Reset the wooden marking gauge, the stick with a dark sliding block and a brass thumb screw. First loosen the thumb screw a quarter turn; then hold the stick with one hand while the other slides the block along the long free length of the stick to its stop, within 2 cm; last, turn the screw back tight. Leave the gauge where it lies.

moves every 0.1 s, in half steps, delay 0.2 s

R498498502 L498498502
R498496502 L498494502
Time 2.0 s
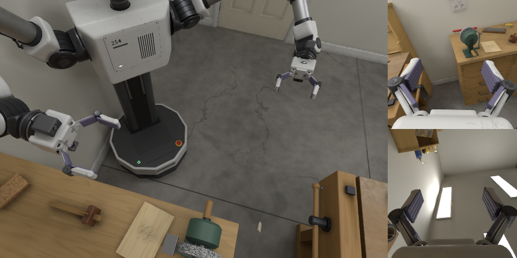C559 R465603299596507474527490596096e369561367 L588639368461507408410519540096e580595480

R498486502e505488497 L498486502e499486494
R496474501e505476495 L496472501e501472494
R496460501e505462495 L496458501e501458492
R496452501e505456497 L495450503e499452494
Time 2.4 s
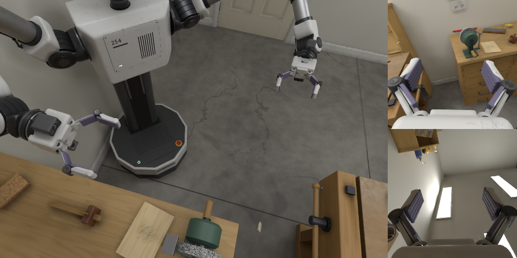C559 R465602299596507474527490596096e369560368 L588637368461507408410519540096e580594480

R496440501e506450503 L498440502e497448495
R498444502e506452501 L498444502e499450496
R498450502e506456499 L498450502e499452494
R498454502e505456497 L498454502e499454494
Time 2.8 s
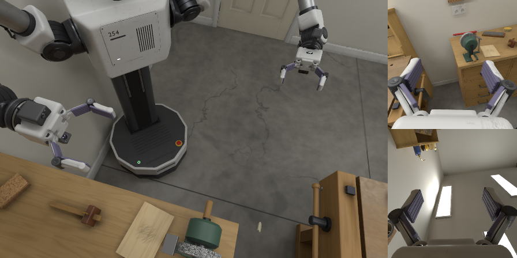C559 R465591299596507474527490596096e369551368 L588627368461507408410519540096e580586480

R496456501e505456495 L498456502e501454492
R496456501e505454495 L498454502e501452492
R496454501e505454495 L495454503e501452492
R498448502e506452497 L496448501e499450494
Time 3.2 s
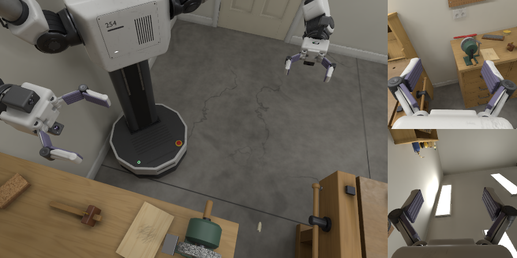C559 R465583299596507474527490596096e369542368 L588618368461507408410519540096e580577480

R498450502e506454497 L496448501e499450494
R496454501e505456497 L498452502e499452492
R496456501e505456495 L498454502e501454492
R496454501e505456497 L498452502e501454492
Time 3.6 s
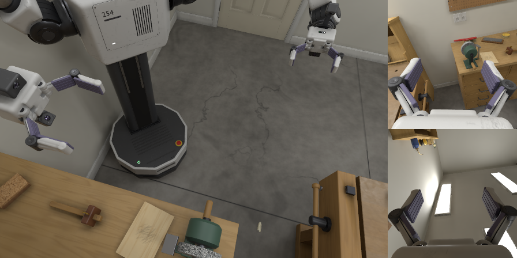C559 R465573299596507474527490596096e369533368 L588609368461507408410519540096e580567480

R498456502e507456495 L498454502e501454494
R498454502e505456495 L497454504e501454492
R497460504e505456493 L495460503e501456490
R496468501e504460488 L496468501e504458488
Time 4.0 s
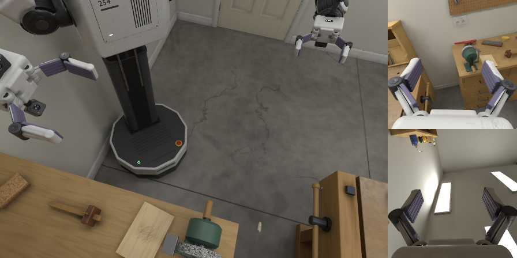C559 R465565299596507474527490596096e369524368 L588600368461507408410519540096e580559480

R496480501e505476491 L496480501e502472488
hold
L498496502
hold
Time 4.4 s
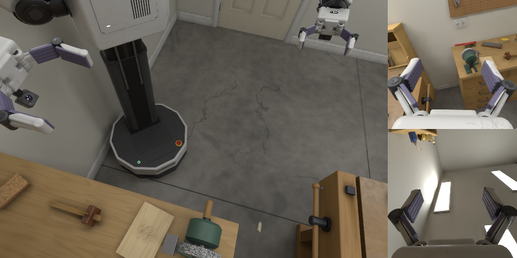C559 R465559299596507474527490596096e369517367 L588595368461507408410519540096e580551480

hold
hold
R491524507488494512460
R485554508474488529460
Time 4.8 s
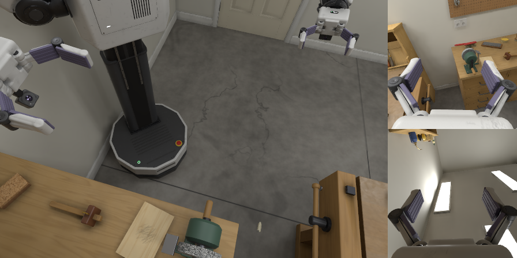C559 R465559299596507474527490596096e369517367 L588595368461507408410519540096e580551480

R479588509461484545460
R477606507458484555474
R475620507459486563500
R475628503463490565500
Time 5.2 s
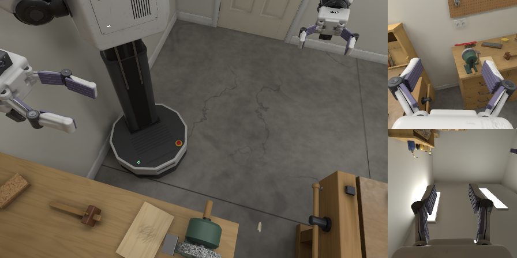C559 R463569300595520478521508597056e367518365 L588595368461507408410519540096e580551480

R474630500469492566500
R472628498473496567500
R468628496477500565500
R464628495479502566500
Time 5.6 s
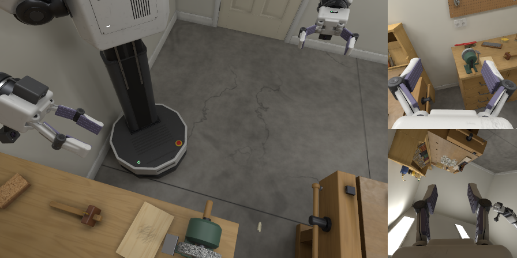C559 R458597300579556475500540591052e372519362 L588595368461507408410519540096e580551480

R458626496481502566500
R454624498481502566500
R448624499481500566500
R446622499479498566500
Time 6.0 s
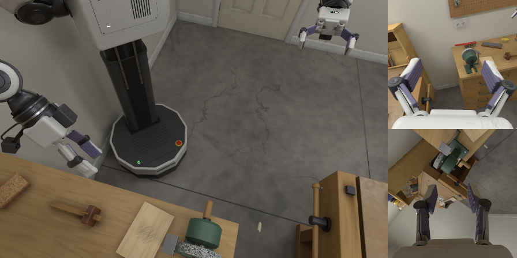C559 R451621299549580466480549585052e387519359 L588595368461507408410519539096e580551480

R441620500476494567500
R439620500476490569500
R439620502474484571500
R443620500472478569500
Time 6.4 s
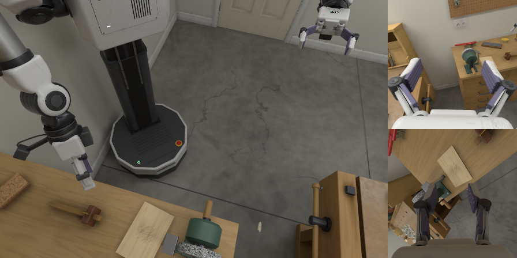C559 R441645298512588454455546577052e409525353 L588595368461507408410519539096e580551480

R451620501471470567500
R461618503469464560500
R471618508470458554500
R478610511472456545500
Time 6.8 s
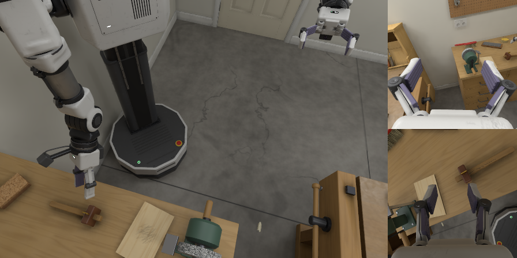C559 R431668297483577439425531559052e432545343 L588595368461507408410519539096e580551480

R484592516477462533500
R488570514481470522500
R492540511488482511500
hold
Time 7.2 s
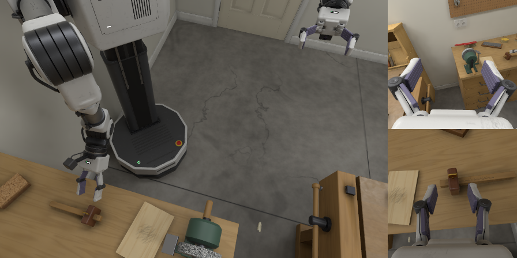C559 R428689299483560422406514531052e443575335 L588595368461507408410519539096e580551480

hold
R496500501
hold
R497510495
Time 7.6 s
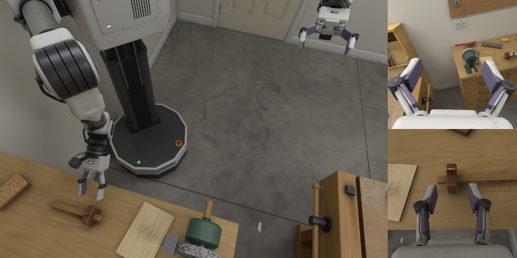C559 R427692300486557419404512526052e444584333 L588595368461507408410519540096e580551480

R500528486
R499544478500502500500
R500552474
R500548474
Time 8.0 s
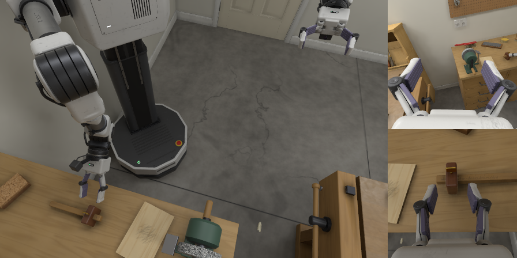C559 R427694299485557419404513526052e443586332 L588595368461507408410519540096e580551480

R497538477
R496522485
hold
hold
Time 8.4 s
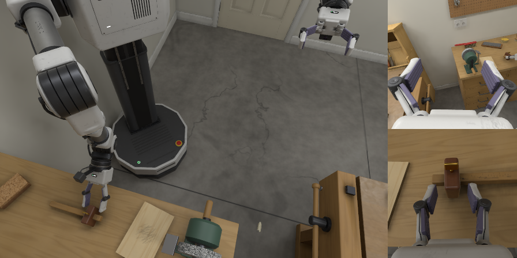C559 R427705293484557419404512527052e441595330 L588595368461507408410519540096e580551480

hold
hold
R496500499
R494500501
hold
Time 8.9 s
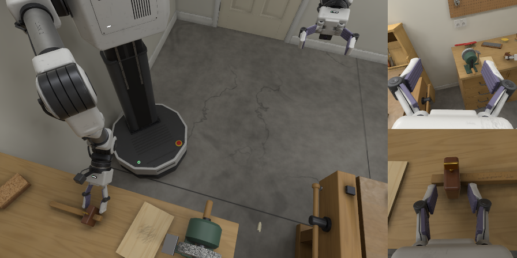C559 R427705293485557419404512527052e440596329 L588595368461507408410519540096e580551480

hold
hold
R498498502498502500460 L496498501500500500460
R498498500498500500460 L496498501500500500460
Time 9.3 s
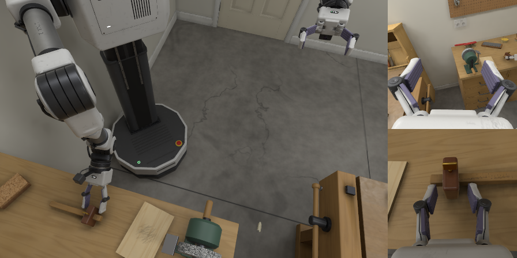C559 R427705293485557419404512527052e440596329 L588595368461507408410519540096e580551480

R498500500500500500460 L496498501500500500460
R496500501500500500475 L496496501500500500460
L496496501500500500470
hold
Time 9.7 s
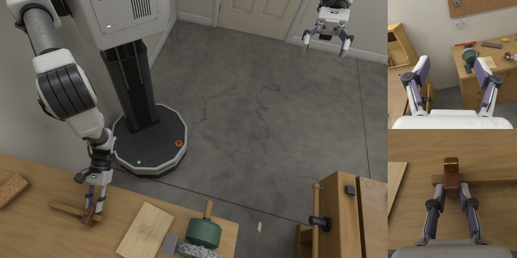C559 R427705293485557419404512527024e440596329 L588595368461507408410519540063e580551480

hold
hold
R498496502502500498500 L494502501500502498500
R499474504504494499500 L476518499499512490500
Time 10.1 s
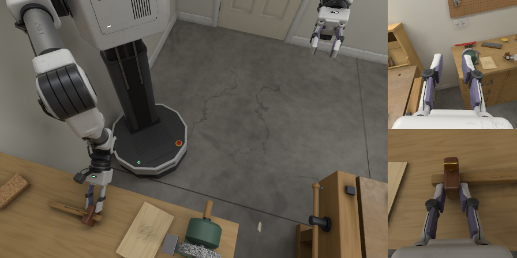C559 R427705293485556419405513527024e440596329 L588595368461507408410519540033e580551480

R507446509508484497500 L454536494499524482500
R529424522513470494500 L433556489498534473500
R553420542519454491500 L423568485498540469500
R581428560522442489500 L416576482496544467500
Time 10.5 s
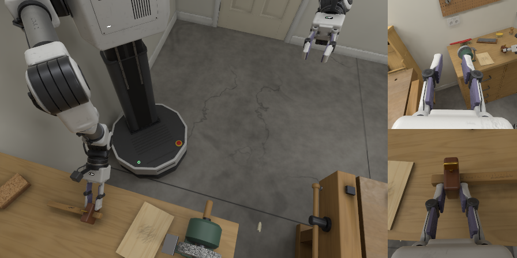C559 R428700294489559420404513523024e438590329 L584599367455509411415524546033e580550476

R597440570524432489500 L412578482497546465500
R606454577522428489500 L410578479499546465500
R608464580520426489500 L412578480498546467500
R605470585516422490500 L412578480498546467500
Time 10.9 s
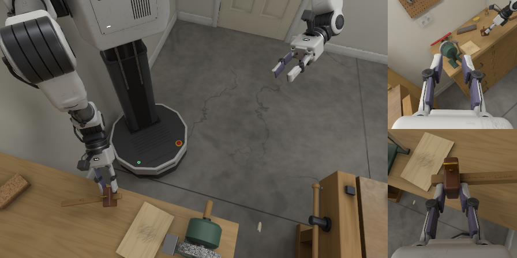C559 R445686306524570433403519485024e438571332 L567615363432521429442544569033e578549455

R603476589513420492500 L412578482498544467500
R600480593511416493500 L412578480497544465500
R598484594509414495500 L412578482497544465500
R590492593506412499500 L414578482497546465500
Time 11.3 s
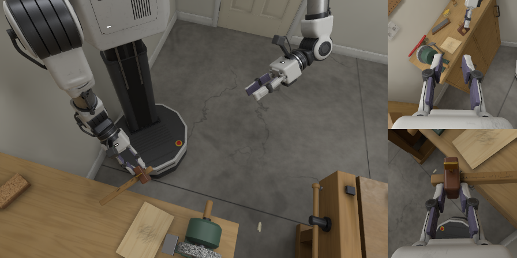C559 R466681322555574461423526442024e442563339 L550631359420537452476554581033e569549432

R582500590504412501500 L415580484499546464500
R571508585504412501500 L417582484497548463500
R564514578502412500500 L417584486497550461500
R553524566502416502500 L421584487496552459500
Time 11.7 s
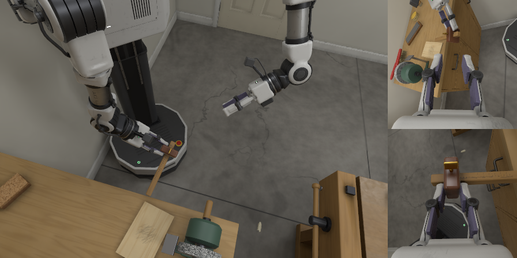C559 R482680337566575494460529413024e451561347 L536645356419553474511557581033e555552411

R545532555503422505500 L424584492496554457500
R531538539505436507500 L432582497496556457500
R519534523505452507500 L441576502498554459500
R509522509503474505500 L457562506497546465500
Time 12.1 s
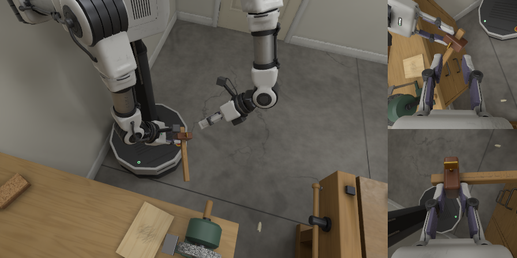C559 R494686352554577535517531407024e459566352 L518664353435576503558548565033e535558394

L471546508498536471500
L485524506498520484500
R499498504498500498500 L495508505499508494500
R499498504
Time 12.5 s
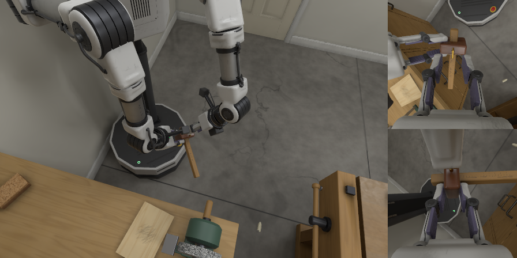C559 R496690353545577545531534411024e461573352 L511676353456588518584533543033e516563385

hold
hold
hold
hold
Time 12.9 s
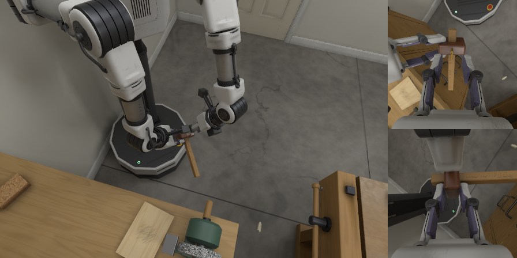C559 R496690353545577545531533411024e461573351 L511677354457588518585533542033e514563385

R499496504 L495498505
hold
hold
hold
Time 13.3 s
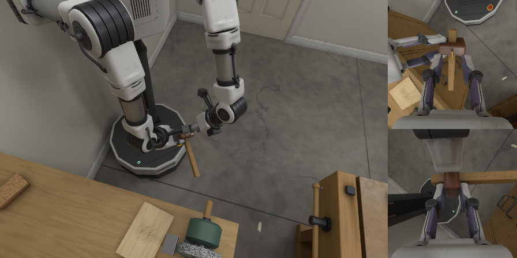C559 R496690353545577545531533411024e461572352 L510677354457588518585532542033e514563385

L492514503
L485530506
L481536507
L485526506500498500500
L489514505
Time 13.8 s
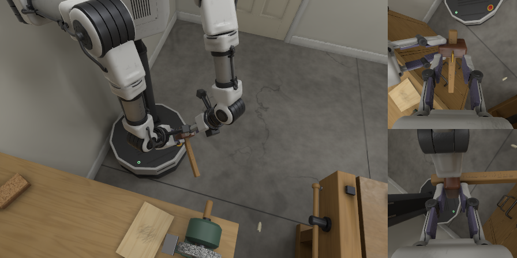C559 R496689353545577545531533411024e461572352 L509680354457588519585532542033e513565384

R499498504
hold
hold
hold
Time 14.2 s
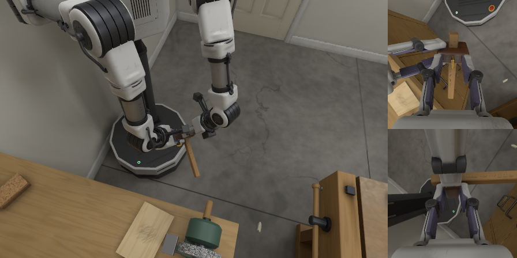C559 R496690353545577545531533411024e461572352 L507683355457588518584532543033e513568383

hold
L500498502498500500466
hold
hold
hold
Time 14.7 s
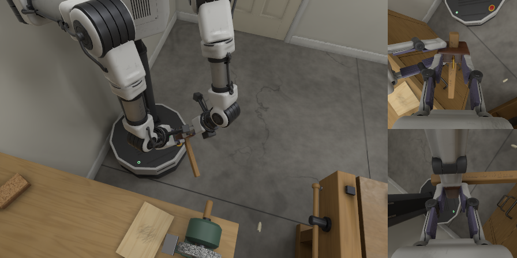C559 R496690353545577545531533411024e461572352 L507683355457588518584532543033e513568383

L498500502502496498500
L498500502515470494500
L498498502530438488500
L498498502541418483500
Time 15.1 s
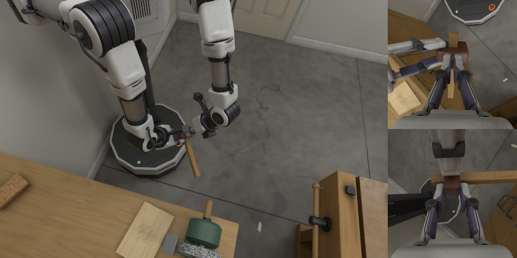C559 R496690353545577545531533411024e461572352 L507683355457589518584532543003e512568383

L498498502543412482500
L498498502545410482500
L498498502545408484500
L498500502543410484500
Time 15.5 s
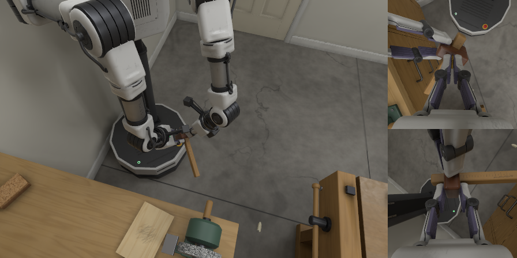C559 R496690353545577545531534411024e461572352 L507683355458589518555509583003e512568383

L497500504543414484500
L497498504536424485500
L498498502530440490500
L498498502517464494500
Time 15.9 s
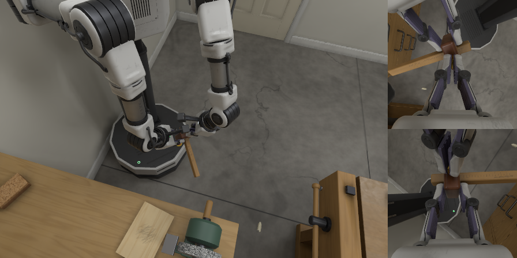C559 R496690353545577545531533411024e461572352 L507683355458589519504481598003e512568383

hold
L498498502500496500500
hold
hold
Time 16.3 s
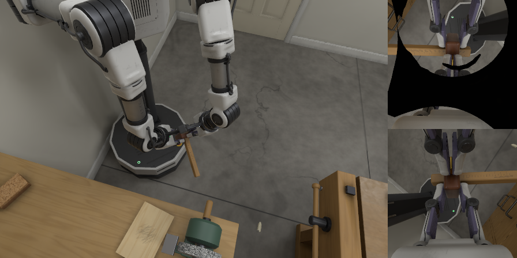C559 R496690353545577545531533411024e461572352 L507683355457588519469466589003e512568383

L498498502500500502526
hold
hold
hold
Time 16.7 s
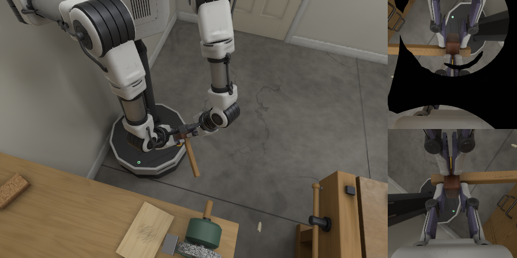C559 R496689353545577545531533411024e461572352 L507683355457588519468466588006e512568383

hold
hold
L507490495496506499500
L521476479490518503500
R495496503 L530470460481538507500
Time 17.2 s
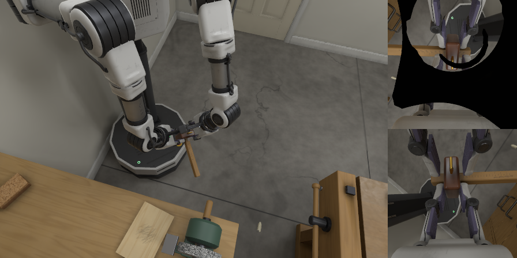C559 R496690353545577545531533411024e461572352 L507683355457588519468465588032e513568383

R493494505 L530480448470562512500
R489492509 L522496442462578515500
R486490510 L514508441457586518500
R484490512 L508516443457586518500
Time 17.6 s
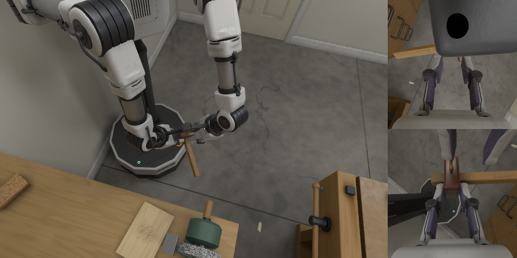C559 R496689354545577545531533411024e461572352 L512679348457588519492476597032e516569383

R482490512 L503524446457586518500
R482490512 L499536447455586518500
R484490510 L493550447455586518500
R488492511 L489564452462574515500
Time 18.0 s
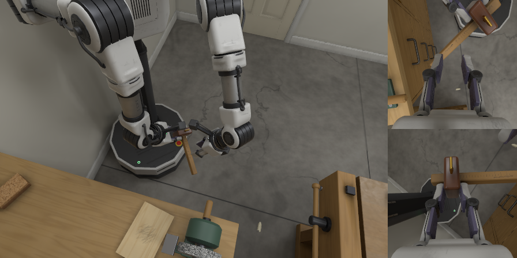C559 R494688355545577544531533411024e461570353 L514681337457588519543501590032e519580381

R493494507 L483574461472552510500
R495496505 L481572477483530506500
L479558493
L481536503
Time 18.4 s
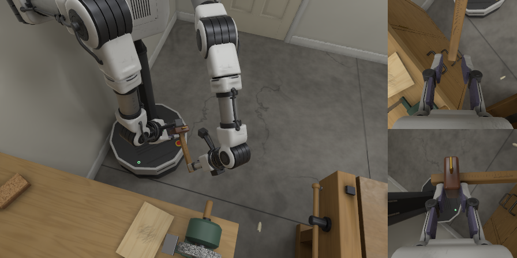C559 R491687357545577544531533411024e460568353 L513692327457588519581528551032e520601380

L489516507496498499500
L495504505
hold
hold
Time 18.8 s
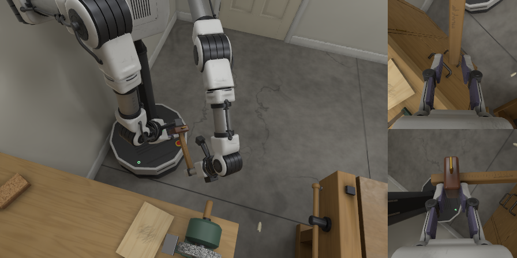C559 R491686357545577545531533411024e460568353 L510702325457588519585532542032e519611380

hold
hold
L499496506
hold
L499496506
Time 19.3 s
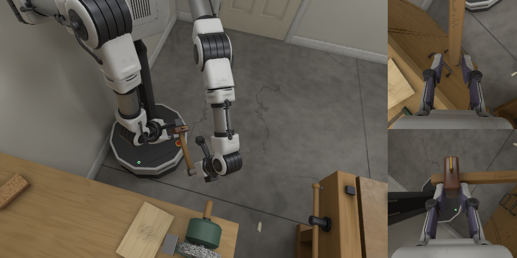C559 R491686357545577545531533411024e460568353 L510702324457589518585533542032e519611380

hold
hold
L497498506500500500468
hold
hold
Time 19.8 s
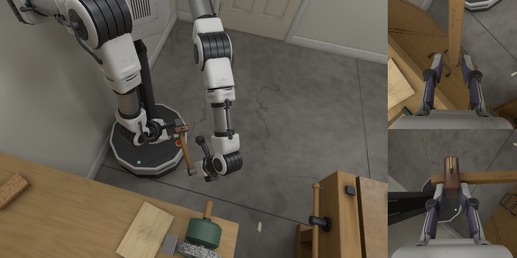C559 R491686357545577545531533411024e460568353 L510702325457589518584533542032e519610380

hold
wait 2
R501502492
R507508477
R514514458
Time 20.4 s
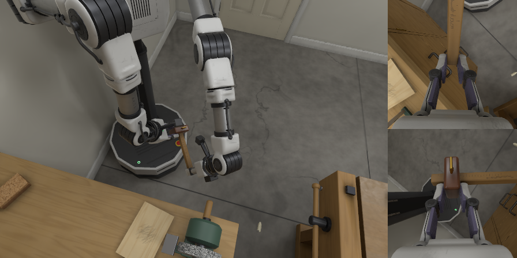C559 R491686357545577545531533411024e460568353 L510702325457589518585533542017e519610380

R520520444
R523522437
R523524435
R523522437
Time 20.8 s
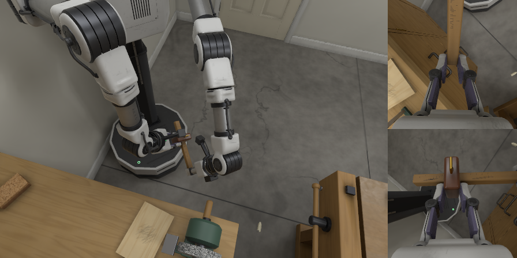C559 R494690348544577546532534411024e457572348 L510702325457589518585532542017e519610380

R522522441 L499496506
R519518450
R515514462
R509508477
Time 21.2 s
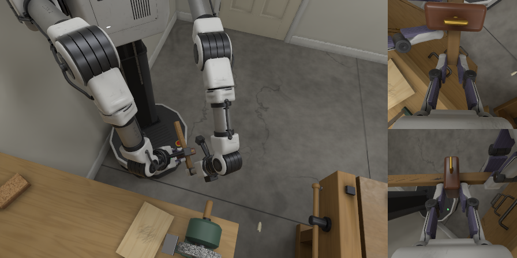C559 R498695335544577546532534412024e453581341 L510702325457589518585532542017e519610380

R503502490
hold
R500498502
hold
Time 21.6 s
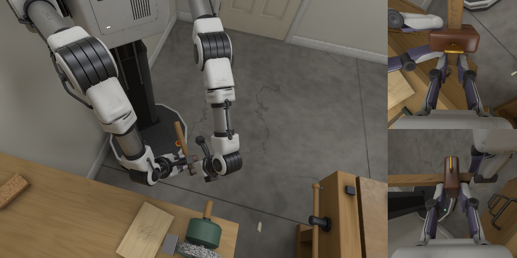C559 R500696331545577545532534411024e452586339 L510702324457589518585532542017e519610380

L497496506502500500515
hold
hold
hold
L501492504
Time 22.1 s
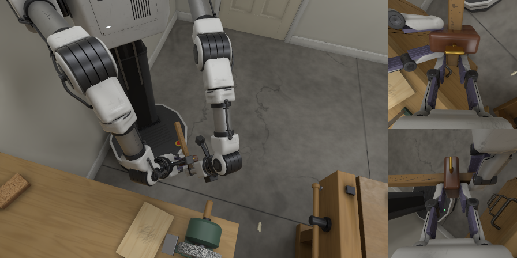C559 R500697330545577545531533411024e452586339 L510702324457589518585532542030e519610380

L514468498
L527442494502492498500
L529430498517462492500
L521436509534428487500
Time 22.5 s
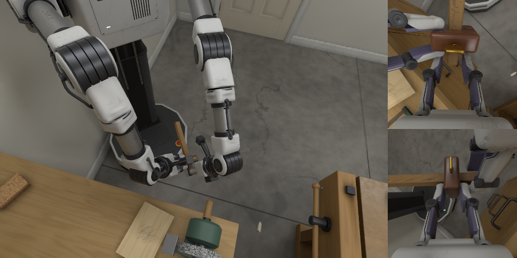C559 R500697331545577545531533411024e452586339 L511701324457588519585532542032e519610380

L510452517545406482500
L503464523549398479500
L494478525551398479500
L492484525549400479500
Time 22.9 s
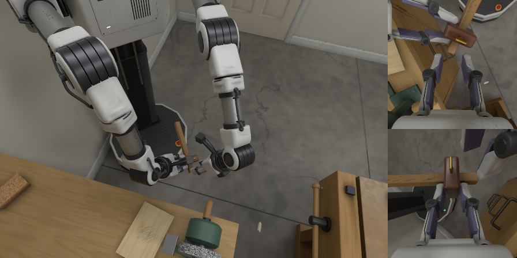C559 R500697331545577545531533411024e452586339 L516689324457589517562515577032e521598380

L488496527549400481500
L486504528545408482500
L480518528530436488500
L479524523515468492500
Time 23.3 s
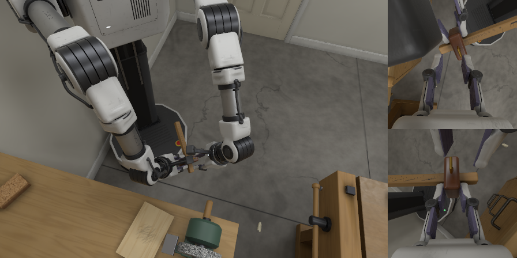C559 R500696331545577545531533411024e452586339 L515686328458589518498479598032e520589380

L484520516
hold
hold
L499498504
